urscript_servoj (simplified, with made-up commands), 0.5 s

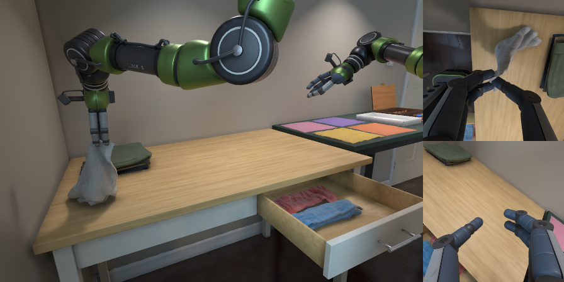R joints 17 -8 114 52 -104 16, 515 -182 1113, 74 39 -55, 63 -69 36, 36, tips 0 -27 145, 12 26 147, -12 26 146. L joints 47 14 88 31 -70 128, 489 577 1032, 7 6 -100, 100 -2 7, 0, tips 0 6 142, 12 -6 145, -12 -5 144. Torso joints 833. Base. Camera -201 533 1184, 90 -36 -26, -38 -92 -5
right: servoj([0.3051, -0.1311, 1.9935, 0.9013, -1.8220, 0.2722])
right: rq_move(182)
right: set_thumb([0.000, -0.027, 0.145])
right: set_index([0.012, 0.026, 0.147])
right: set_middle([-0.012, 0.026, 0.146])
left: servoj([0.8200, 0.2438, 1.5273, 0.5435, -1.2189, 2.2337])
left: rq_move(255)
left: set_thumb([0.000, 0.006, 0.142])
left: set_index([0.012, -0.006, 0.145])
left: set_middle([-0.012, -0.005, 0.144])
set_torso([0.833])
set_base([0.000, 0.000, 0.0000])

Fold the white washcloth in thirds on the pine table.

right: set_index([0.012, 0.026, 0.146])
left: servoj([0.8066, 0.1940, 1.6935, 0.6933, -1.3777, 1.8972])
left: set_thumb([0.000, -0.014, 0.131])
left: set_index([0.012, 0.010, 0.136])
left: set_middle([-0.012, 0.010, 0.136])
set_base([0.000, 0.000, 0.0001])
